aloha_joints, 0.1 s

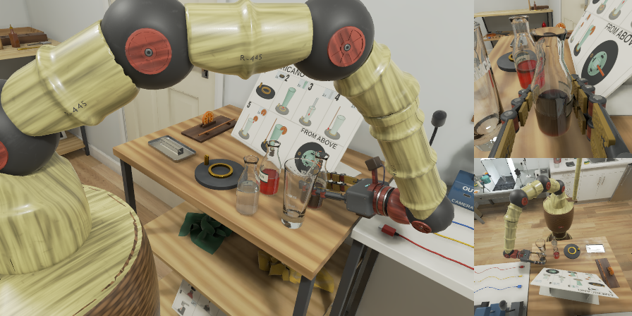R joints 43 59 18 68 55 92 30, 601 -213 62, 20 93 -30, 98 -21 0, 53. Torso joints 255. Base. Camera -89 -466 535, 70 51 -50, 61 -79 6
[0.742, 1.032, 0.307, 1.180, 0.964, 1.605, 0.525, 0.40, 0.255, 0.000, 0.000, 0.000]

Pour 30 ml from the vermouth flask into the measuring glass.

[0.742, 1.026, 0.307, 1.184, 0.964, 1.607, 0.528, 0.33, 0.255, 0.000, 0.000, 0.000]
